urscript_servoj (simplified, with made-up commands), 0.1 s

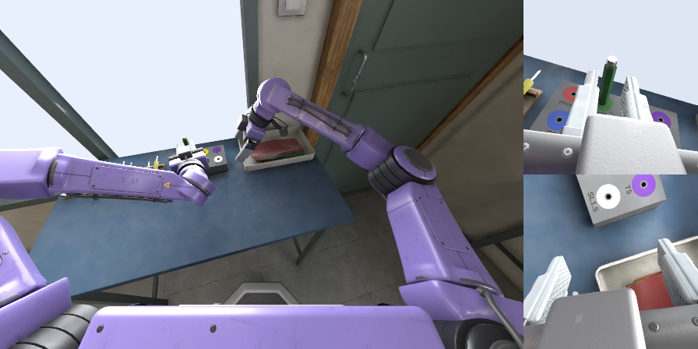R joints 89 15 102 73 -54 -89 -13, 564 73 109, 3 50 -87, 99 10 9, 93. L joints 125 45 44 133 -120 -115 161, 543 244 127, 89 41 -19, 42 -91 1, 26. Torso joints 608. Base. Head 0 52. Camera 125 0 517, 62 0 -79, 0 -100 0
right: servoj([1.5579, 0.2601, 1.7870, 1.2799, -0.9402, -1.5611, -0.2278])
right: rq_move(4)
left: servoj([2.1901, 0.7798, 0.7651, 2.3247, -2.1004, -2.0089, 2.8026])
left: rq_move(184)
set_torso([0.608])
set_base([0.000, 0.000, 0.0000])
set_head([-0.0004, 0.9077])

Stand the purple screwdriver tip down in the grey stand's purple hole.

left: servoj([2.1966, 0.7795, 0.7721, 2.3330, -2.0819, -2.0236, 2.8072])
set_base([0.000, 0.000, -0.0001])
set_head([-0.0033, 0.9096])
